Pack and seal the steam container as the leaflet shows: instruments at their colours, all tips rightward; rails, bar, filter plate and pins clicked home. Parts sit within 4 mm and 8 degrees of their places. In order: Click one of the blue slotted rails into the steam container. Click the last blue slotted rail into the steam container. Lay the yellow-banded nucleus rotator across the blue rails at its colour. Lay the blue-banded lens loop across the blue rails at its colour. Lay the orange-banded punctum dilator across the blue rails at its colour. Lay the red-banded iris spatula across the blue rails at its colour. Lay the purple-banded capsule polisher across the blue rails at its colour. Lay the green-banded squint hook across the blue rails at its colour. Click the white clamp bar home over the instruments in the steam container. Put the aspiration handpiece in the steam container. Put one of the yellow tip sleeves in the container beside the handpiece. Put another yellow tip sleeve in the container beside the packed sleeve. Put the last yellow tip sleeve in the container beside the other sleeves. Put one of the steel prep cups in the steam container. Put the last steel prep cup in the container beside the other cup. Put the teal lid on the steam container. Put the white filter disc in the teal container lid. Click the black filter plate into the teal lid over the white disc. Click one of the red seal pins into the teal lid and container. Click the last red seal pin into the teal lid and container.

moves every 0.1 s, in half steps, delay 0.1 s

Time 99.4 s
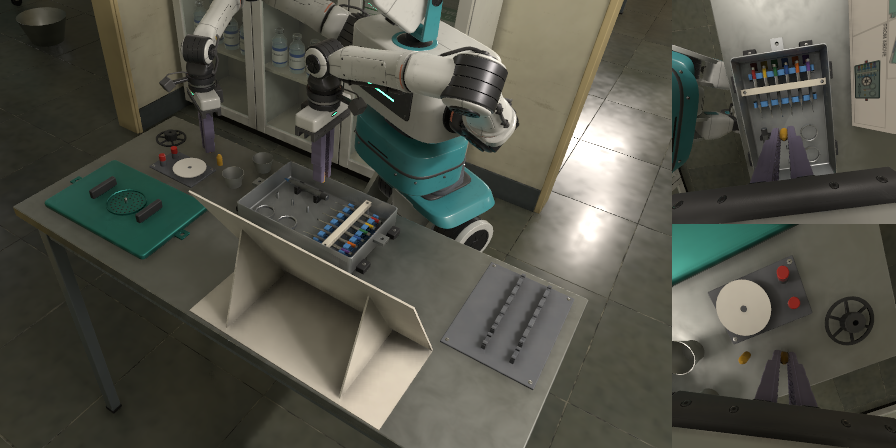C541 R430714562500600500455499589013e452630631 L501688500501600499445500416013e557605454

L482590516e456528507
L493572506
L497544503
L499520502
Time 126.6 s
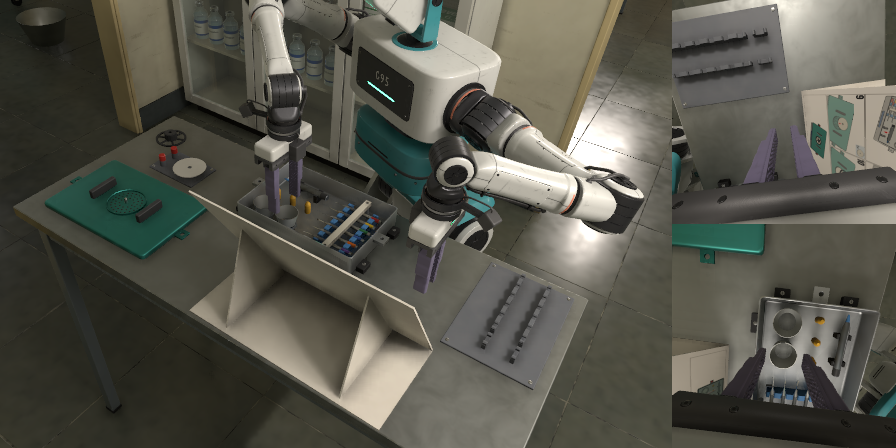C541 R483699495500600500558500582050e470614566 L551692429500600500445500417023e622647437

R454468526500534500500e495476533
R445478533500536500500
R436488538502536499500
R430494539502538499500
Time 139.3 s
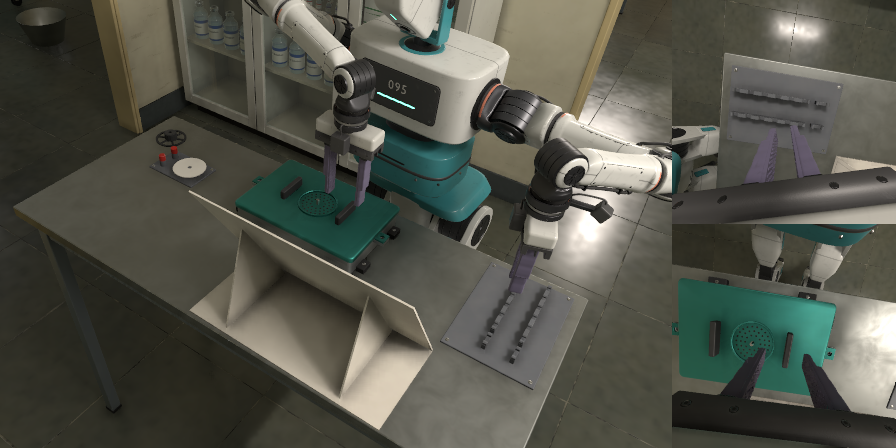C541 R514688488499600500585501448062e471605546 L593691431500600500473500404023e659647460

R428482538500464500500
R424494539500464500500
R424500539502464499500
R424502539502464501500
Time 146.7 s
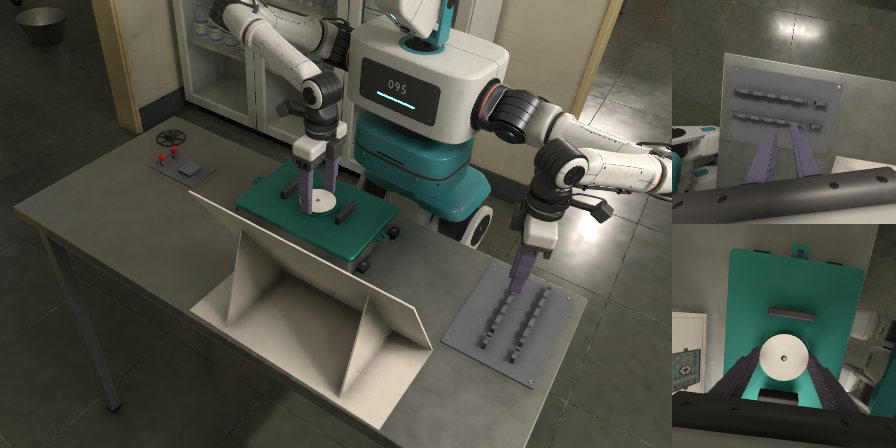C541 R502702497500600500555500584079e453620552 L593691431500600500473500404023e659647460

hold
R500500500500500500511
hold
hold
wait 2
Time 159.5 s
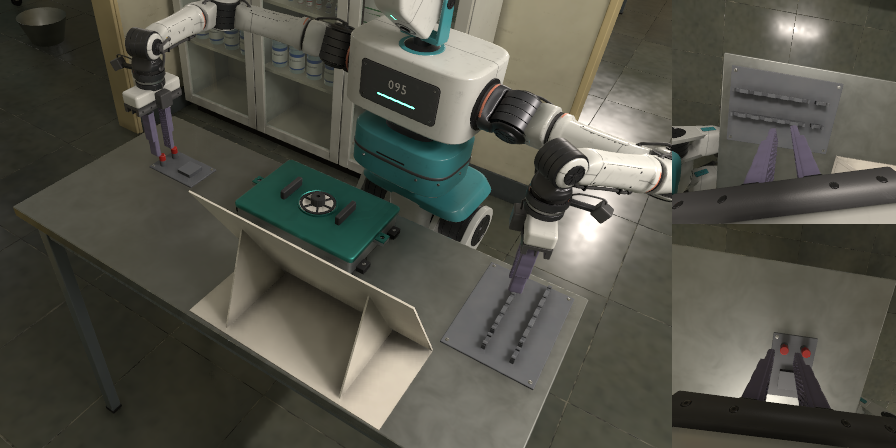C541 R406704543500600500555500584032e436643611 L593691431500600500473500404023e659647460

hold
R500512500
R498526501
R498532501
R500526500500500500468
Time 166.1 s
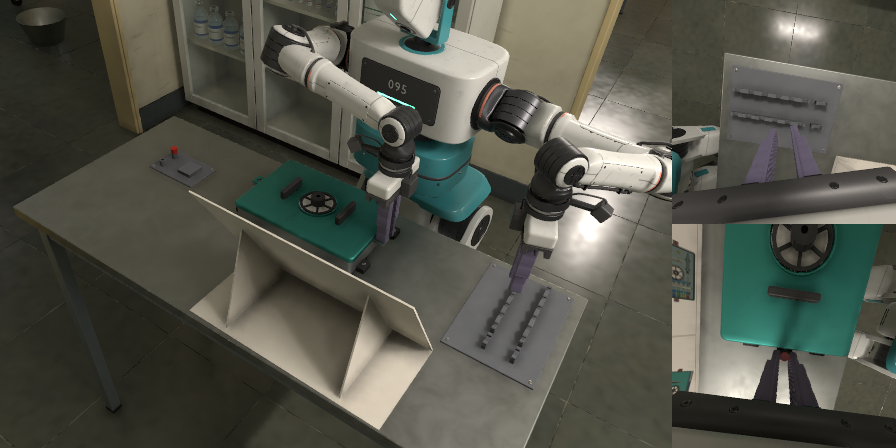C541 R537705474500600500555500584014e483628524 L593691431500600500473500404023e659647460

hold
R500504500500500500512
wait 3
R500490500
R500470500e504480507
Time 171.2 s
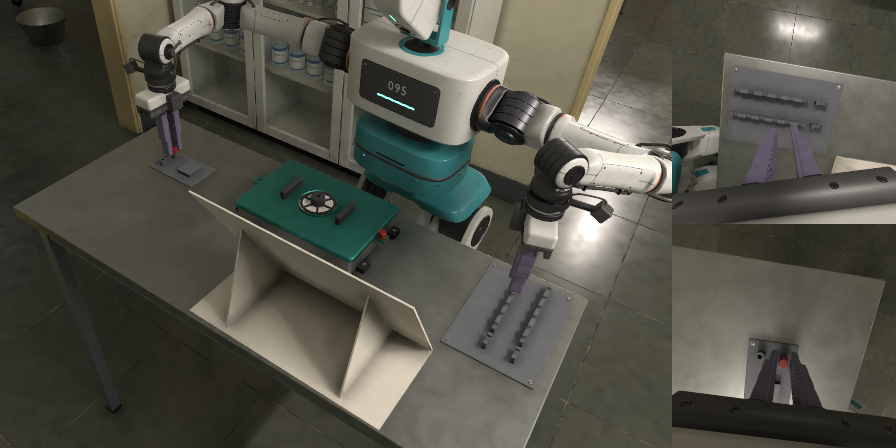C541 R409711553500600500555499584015e439647621 L593691431500600500473500404023e659648460

hold
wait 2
R500480500
R502458499
R512432492
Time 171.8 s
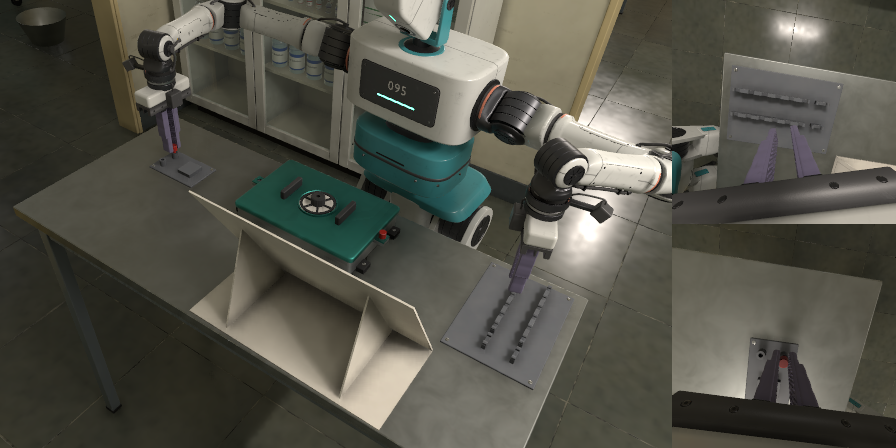C541 R409708552500600500555500584014e439647621 L593691431500600500473500404023e659648460

R528416483500500500500
R557426468
R581450455
R592476450
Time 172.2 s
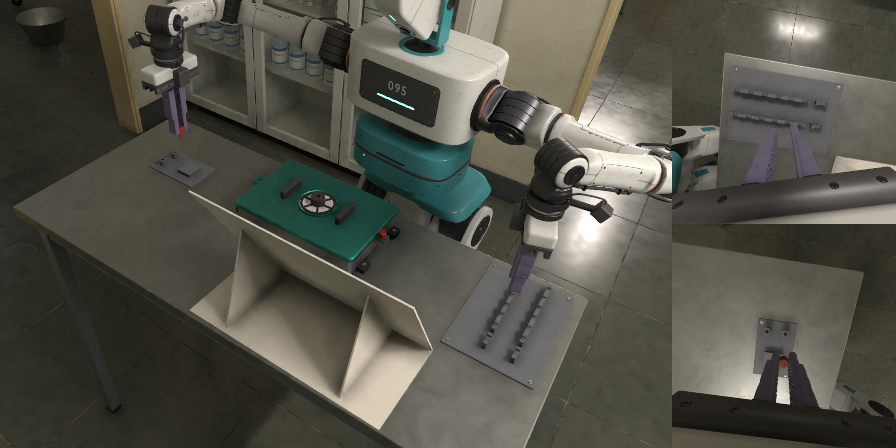C541 R419692547499600500555500584014e439643618 L593691431500600500473500404023e659648460

R597490446e494474464
R599498446
R599500446
R599506446
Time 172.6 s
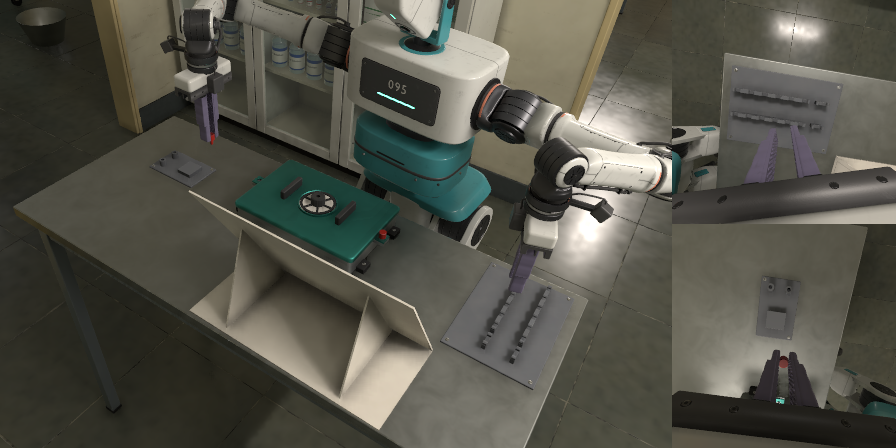C541 R440689535499600500555500584014e437637610 L593691431500600500473500404023e659647460

R596508444
R593520447e501476433
R586534452
R557540468
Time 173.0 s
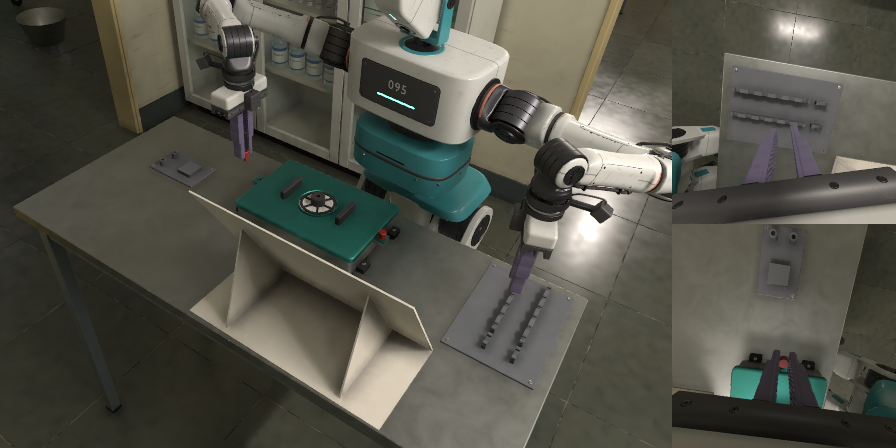C541 R460693523499600501555500584014e436632596 L593692431500600500473500404023e659647460

R527540486
R507526494
hold
R500500500
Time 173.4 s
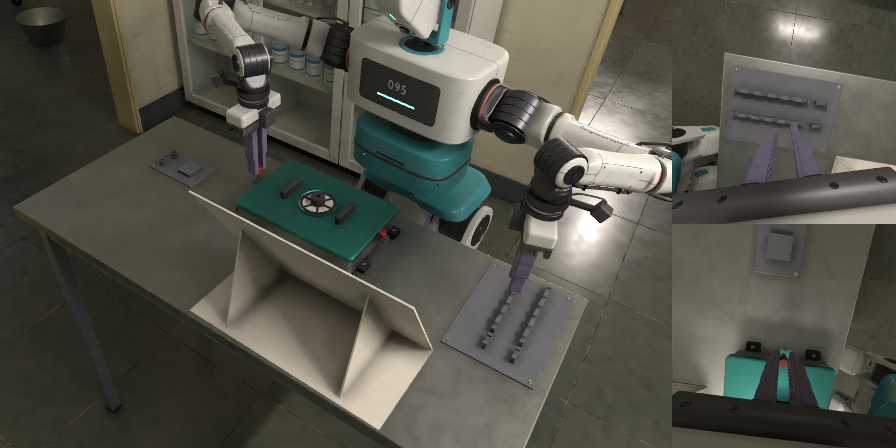C541 R466699520500600500555500584014e436633589 L593691431500600500473500404023e659647460

hold
R500502500
R500510500
R500518500
R500524500
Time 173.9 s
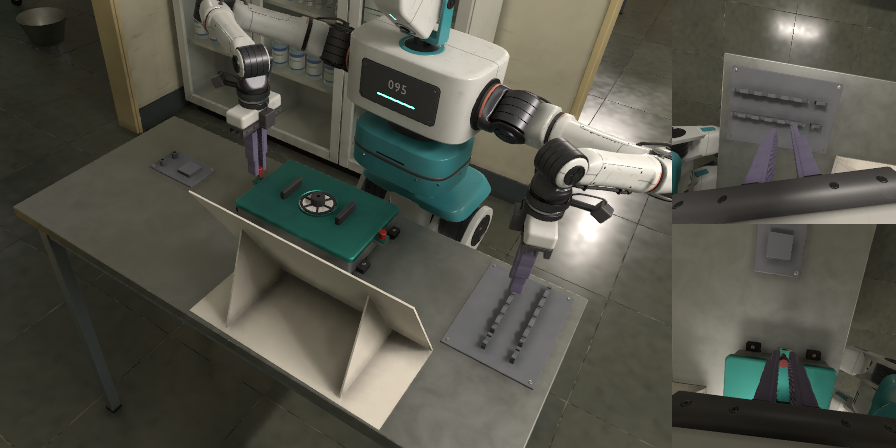C541 R466701520500600500555500584014e436634589 L593691431500600500473500404023e659647460

R500526500
R499524498
R500520500
R499518498
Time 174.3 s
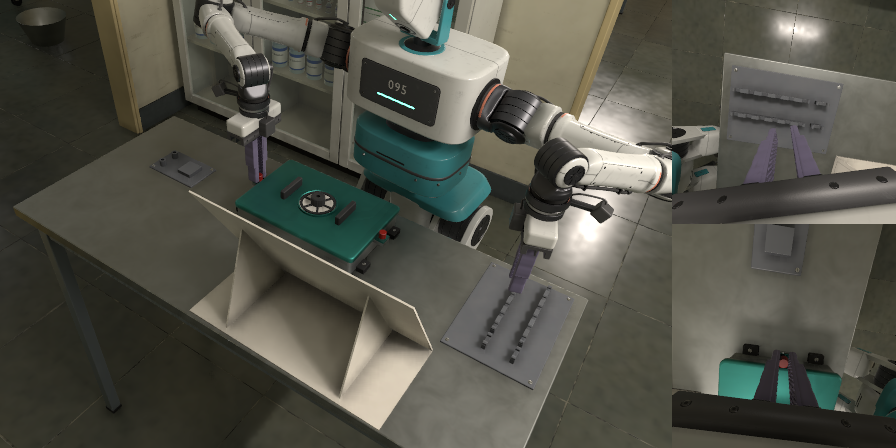C541 R466705520500600500555500584014e436635589 L593691431500600500473500404023e659647460

hold
hold
R500508500
R500498500
R502496499
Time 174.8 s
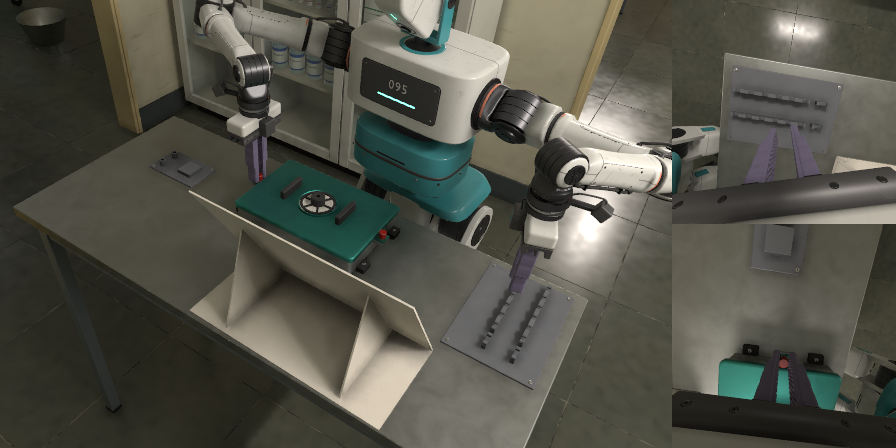C541 R466705520500600500555500584014e436636589 L593692431500600500473500404023e659647460

hold
R499500498
R499502498
R499504498
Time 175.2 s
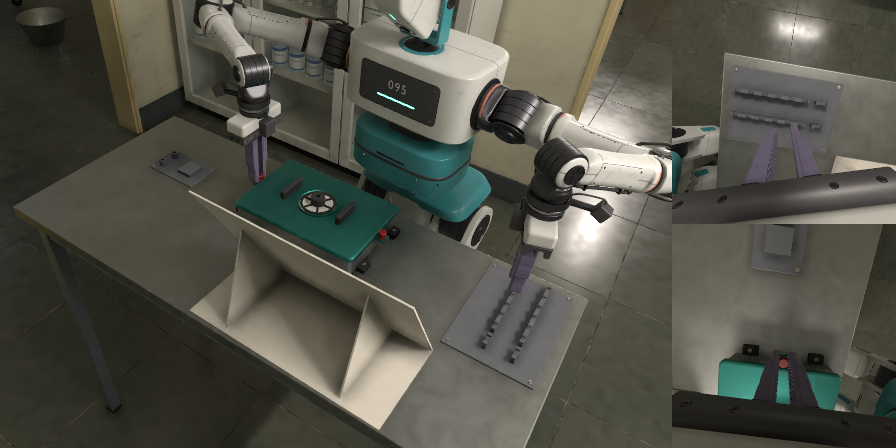C541 R466705520500600500555500584014e435636589 L593691431500600500473500404023e659647460

hold
hold
R499504498500500500512
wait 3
R502490501
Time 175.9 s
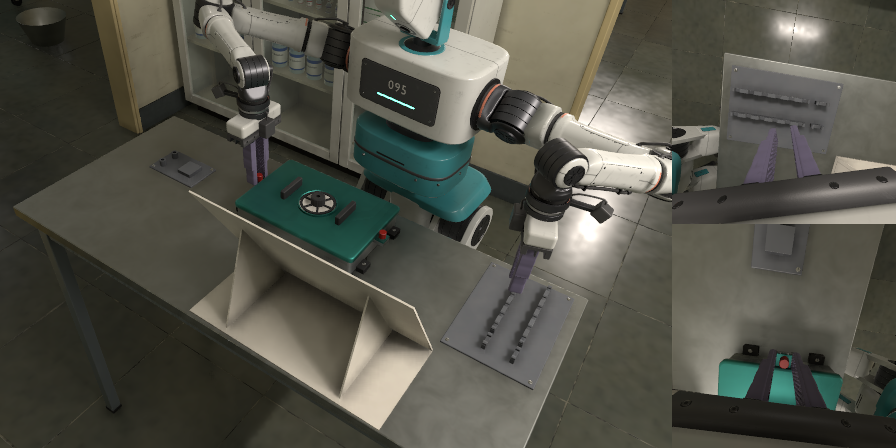C541 R466705520500600500555500584026e435636588 L593691431500600500473500404023e659647460

R502470501e505480503
R505442503500500500534
R512414505
R517398508
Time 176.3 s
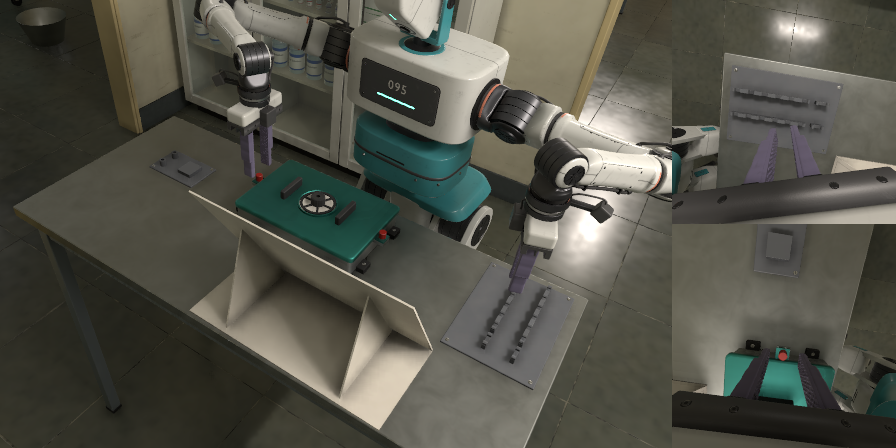C541 R467696520500600500555500584058e436632589 L593691431500600500473500404023e659647460

R521394508
R519408507e518456497
R514434506
R509462503
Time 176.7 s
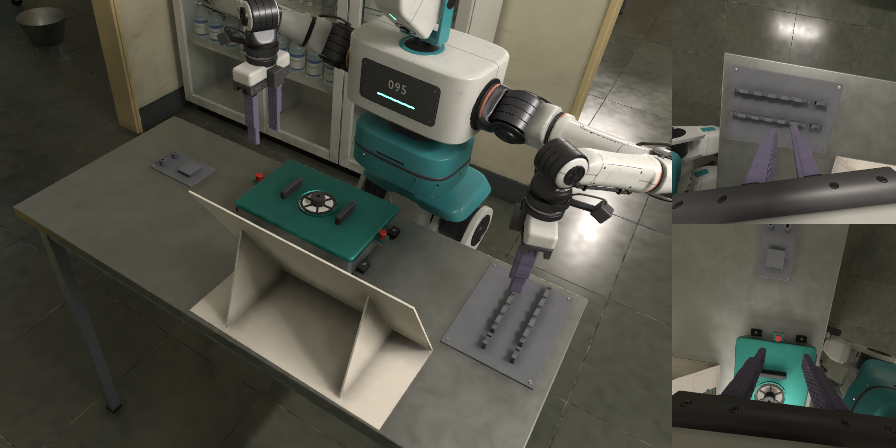C541 R471675522500600500555500584060e440623589 L593691431500600500473500404023e659647460

R504486501
R500498500
hold
hold
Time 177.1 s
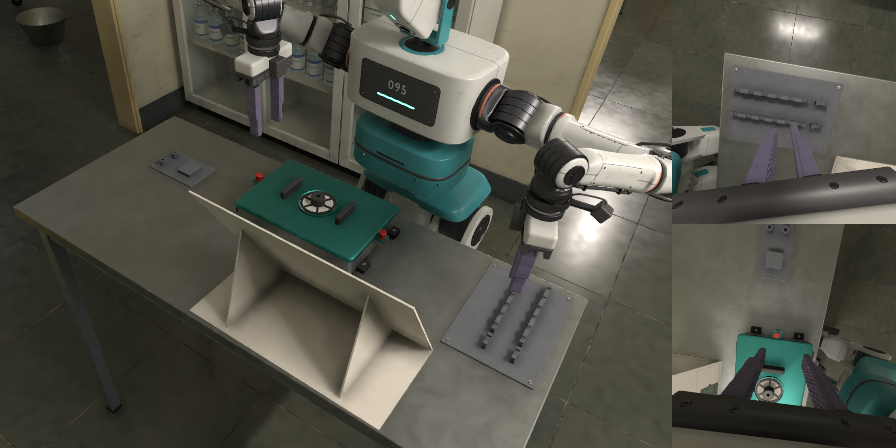C541 R472671522500600500555500584060e441621588 L593691431500600500473500404023e659647460

hold
hold
hold
hold
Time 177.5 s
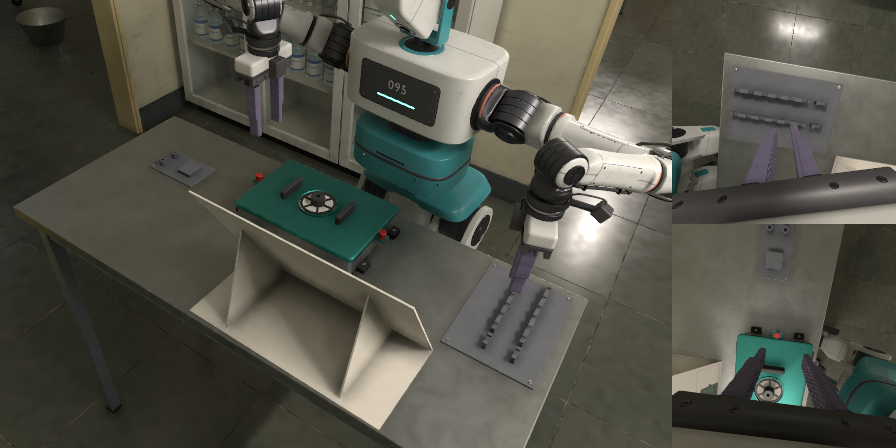C541 R472671522500600500555500584060e441621588 L593691431500600500473500404023e659647460

hold
hold
hold
hold
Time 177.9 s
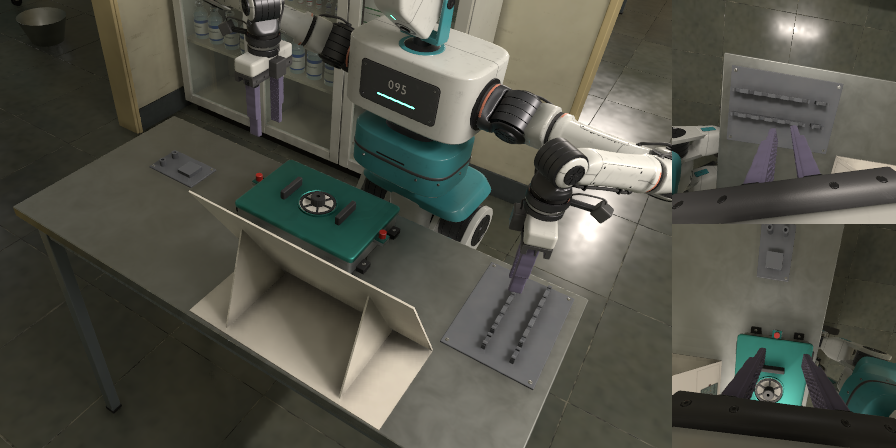C541 R472671522500600500555500584060e441621588 L593691431500600500473500404023e659647460

done
